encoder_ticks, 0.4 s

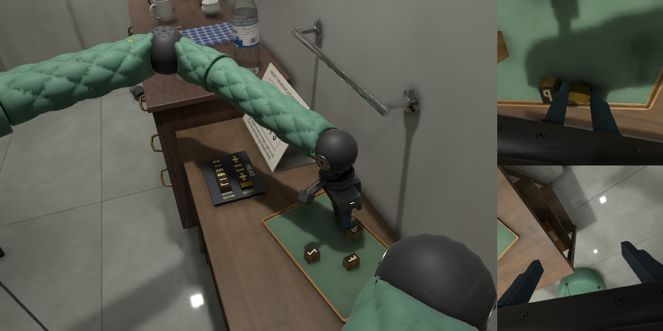R joints 94 37 -86 89 93 -96 52, 870 -175 219, 0 0 -100, 0 -100 0, 110. L joints 90 42 -101 87 82 -74 -117, 915 266 30, 16 4 -99, -28 96 0, 29. Torso joints 494. Camera 740 -351 711, -4 77 -64, 100 0 -7
3117,2474,1070,3059,3101,953,2636,110,3074,2524,899,3035,2977,1204,719,29,494

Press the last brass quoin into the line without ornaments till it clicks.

3124,2474,1067,3058,3106,951,2636,110,3107,2536,897,3058,2995,1176,763,15,489
